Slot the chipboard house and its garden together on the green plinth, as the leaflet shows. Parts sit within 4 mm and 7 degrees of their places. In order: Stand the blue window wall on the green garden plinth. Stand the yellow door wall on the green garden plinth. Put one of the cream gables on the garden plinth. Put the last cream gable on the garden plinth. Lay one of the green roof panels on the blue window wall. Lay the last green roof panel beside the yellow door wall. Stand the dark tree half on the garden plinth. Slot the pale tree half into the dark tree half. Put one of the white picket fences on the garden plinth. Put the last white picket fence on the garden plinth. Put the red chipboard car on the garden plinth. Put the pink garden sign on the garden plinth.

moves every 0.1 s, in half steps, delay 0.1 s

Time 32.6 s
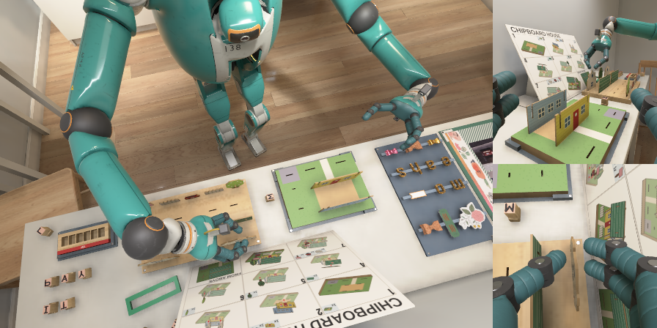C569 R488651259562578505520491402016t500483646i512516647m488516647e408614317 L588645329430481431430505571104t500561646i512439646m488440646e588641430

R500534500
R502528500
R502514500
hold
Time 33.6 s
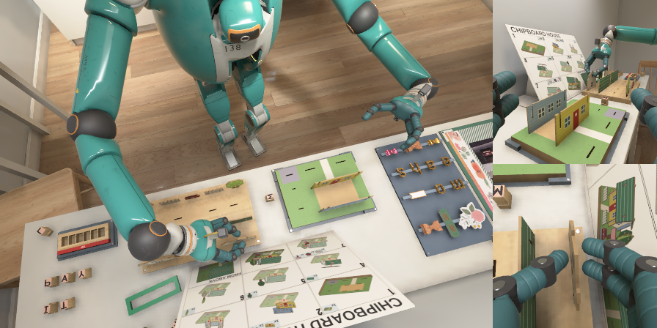C569 R488658259562578505520491402008t500487646i512513647m488512647e408617318 L588645329430481431430505571104t500561646i512439646m488440646e588641430

Rt500505500i500495500m500495500
Rt500505500i500495500m500494500
Rt500501500i500495500m500499500
Rt500504498i500497499m500496498
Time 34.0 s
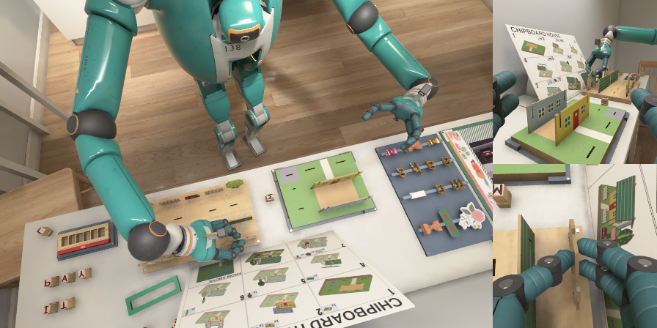C569 R488658259562578505520491402000t500491646i512509647m488508648e408617318 L588645329430481431430505571104t500561646i512439646m488440646e588641430

R500498500t500511494i500493496m500492495
R500488500t500517491i500489494m500487494
R500472500t500517491i500488494m500487494
R500456500e493474493
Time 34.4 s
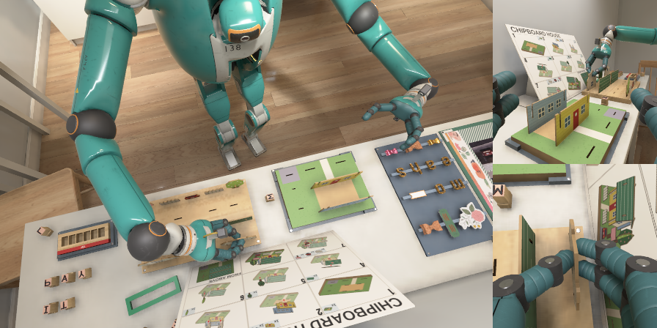C569 R488657259562578505520491402000t500492645i512508646m488507646e408617318 L588645329430481431430505571104t500561646i512439646m488440646e588641430

R502440500e492468490
R506422501500502500500
R513418507500506500500
R536432515500516500500
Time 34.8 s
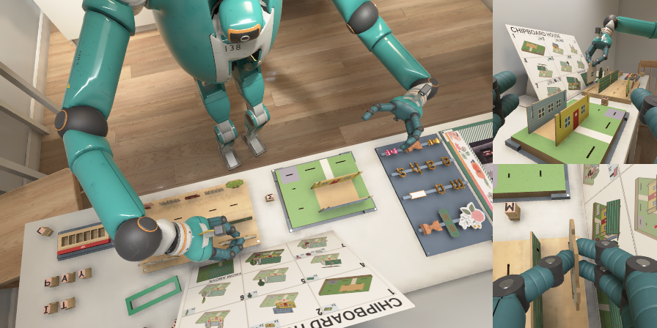C569 R489642259562578504518490402000t500493645i512508646m488507646e406609315 L588645329430481431430505571104t500561646i512439646m488440646e588641430

R556460525500528500500
R567482531500534500500
R569494534500536500500
R571498532502536500500
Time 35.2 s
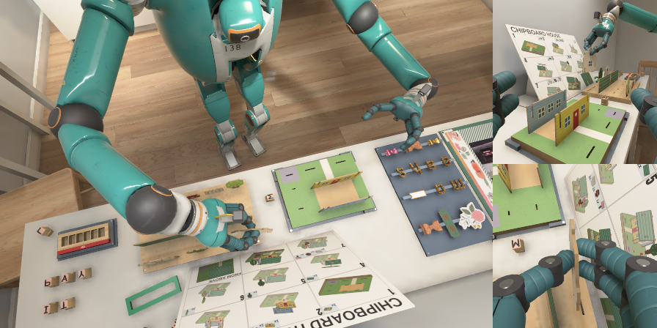C569 R501634265561578490497490401000t500493645i512508646m488507646e408608315 L588645329430481431430505571104t500561646i512439646m488440646e588641430

R571500532502536498500
R571500532500536500500
R571500534500536500500
R571500532500538500500
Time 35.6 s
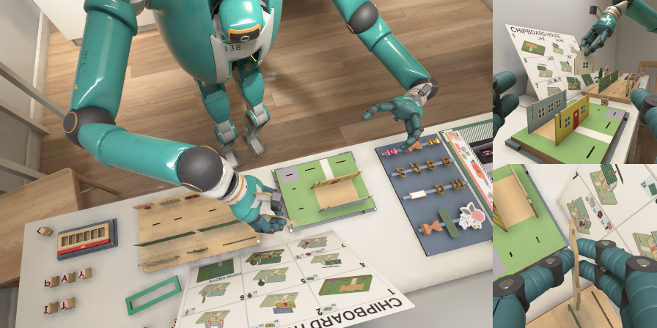C569 R517634271556578474470490405000t500493645i512508646m488507646e418610313 L588645329430481431430505571104t500561646i512439646m488440646e588641430

R571500532500538500500
R571498532500536500500e580500497
R571498532500536500500e585496502
R570500530502536500500
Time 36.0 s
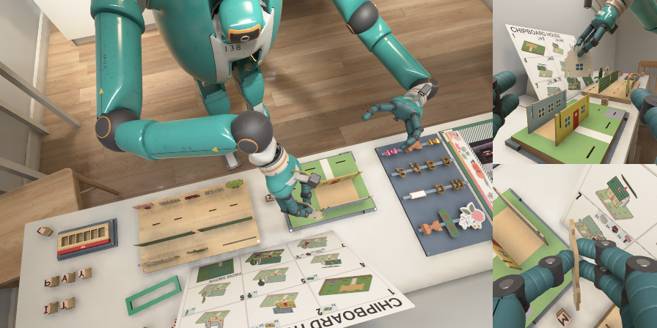C569 R530634277548578461448490415000t500493645i512508646m488507646e431611313 L588645329430481431430505571104t500561646i512439646m488440646e588641430

R572500530502536500500
R571502532500538500500
R571500532500538500500
R572500530500536500500
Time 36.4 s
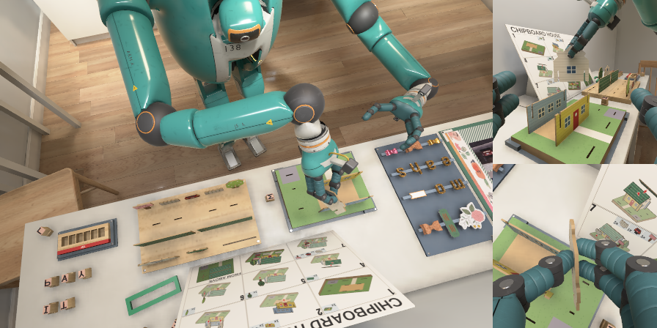C569 R548634285534578448424490436000t500493645i512508646m488507646e458609318 L588645329430481431430505571104t500561646i512439646m488440646e588641430

R572500530500536500500e603472544
R572500530500536500500
R570498530500534500500
R564502529500530500500
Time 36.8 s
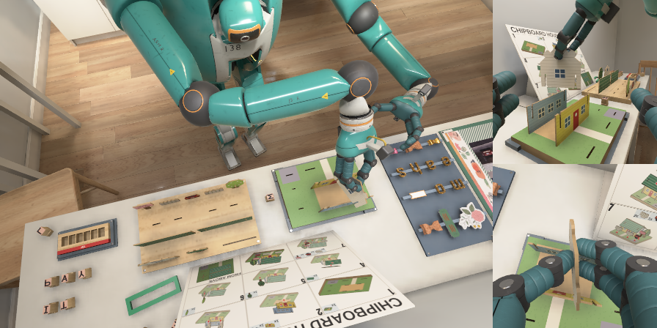C569 R561634290521579442411491456000t500493645i512508646m488507646e476605326 L588645329430481431430505571104t500561646i512439646m488440646e588641430

R557502523498528500500
R546508517498524500500
R530514512500516500500
R515516507500510500500
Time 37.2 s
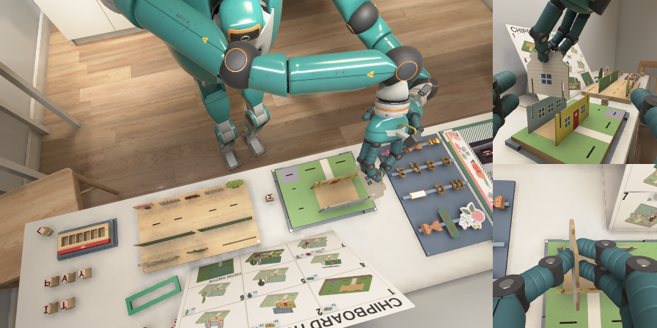C569 R574635296507578438403490477000t500493645i512508646m488507646e498594347 L588645329430481431430505571104t500561646i512439646m488440646e588641430

hold
hold
hold
R500502500
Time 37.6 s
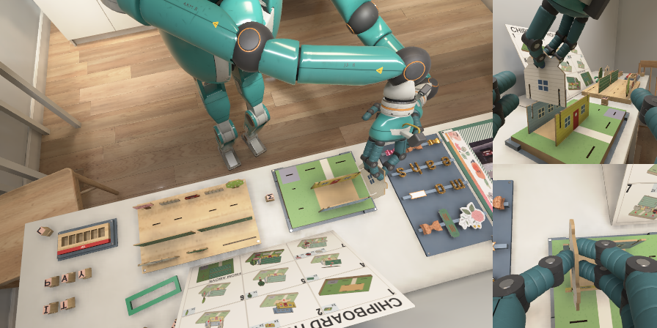C569 R575636297505578438402491480000t500493645i512508646m488507646e499593350 L588645329430481431430505571104t500561646i512439646m488440646e588641430

hold
hold
R500510500498500500500
R500520500
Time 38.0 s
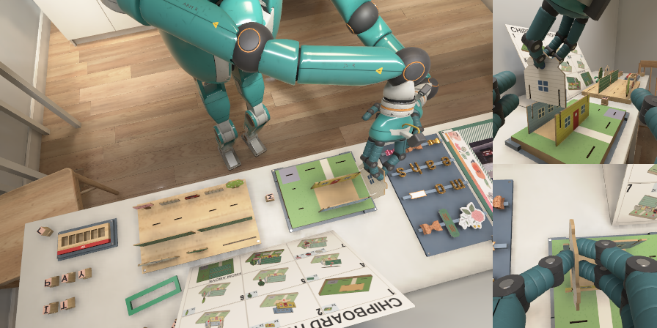C569 R575636297505578438402491480000t500493645i512508646m488507646e499594350 L588645329430481431430505571104t500561646i512439646m488440646e588641430

R500526500
R500528500
R500532500
R502532500
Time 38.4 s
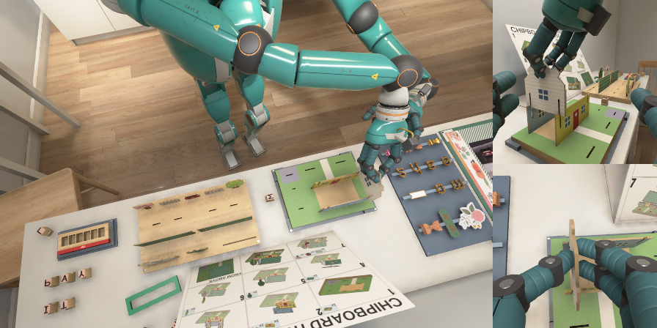C569 R575642297505578437402491480000t500493645i512508646m488507646e499596351 L588645329430481431430505571104t500561646i512439646m488440646e588641430

R500532500
R500530500
R500530502
R500530502
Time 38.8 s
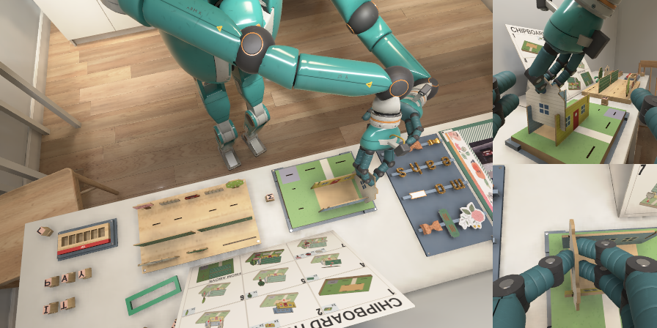C569 R575649297505578437402491480000t500493645i512508646m488507646e500598353 L588645329430481431430505571104t500561646i512439646m488440646e588641430

R500530500
R500524500
R500512500
hold
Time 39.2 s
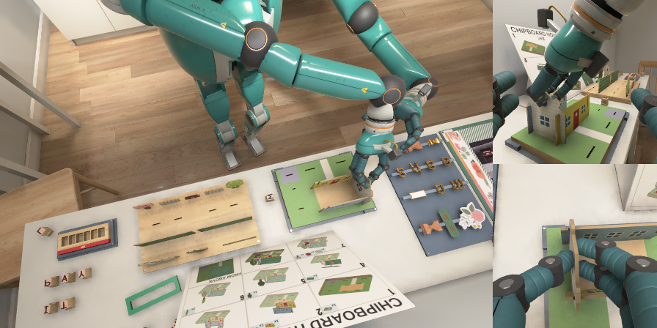C569 R575655297505578437402491480000t500493645i512507646m488507646e502599358 L588645329430481431430505571104t500561646i512439646m488440646e588641430

hold
Ri500487494
Rt500512494i500490495m500491496
Rt500504499i500497499m500497499
R500500500t500499500i500501500m500501500
Rt500498500i500502500m500502500
Rt500497500i500503500m500503500
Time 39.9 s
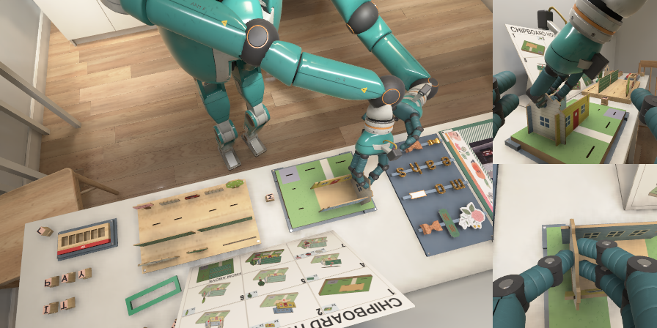C569 R575655297505578437402490480001t500491645i512509646m488509647e503599358 L588645329430481431430505571104t500561646i512439646m488440646e588641430

Rt500496500i500504500m500504500
R500496500t500493500i500506500m500506500
R500480502
R497466506m500504500
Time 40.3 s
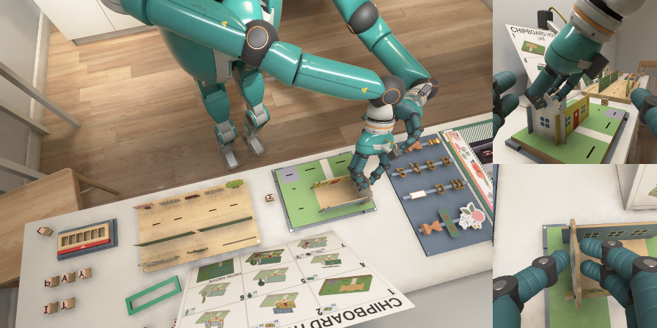C569 R575653297505578437402491480013t500485645i512514646m488514647e501599356 L588645329430481431430505571104t500561646i512439646m488440646e588641430

R484464501500496500500
R472466497500492500500
R461472490502490502500e445524428
R448482484502484502500e429528425
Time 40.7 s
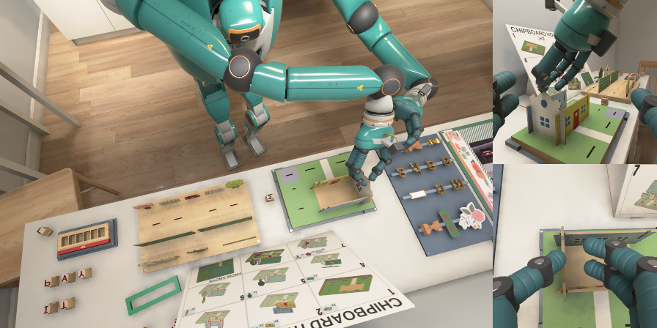C569 R570646297508578438404490475016t500483645i512516646m488516647e491605341 L588645329430481431430505571104t500561646i512439646m488440646e588641430

R429494476502478502500e409538421
R414500469503472505500e394538425
R407500466503470505500e385532431
R403500465503468505500e379526440
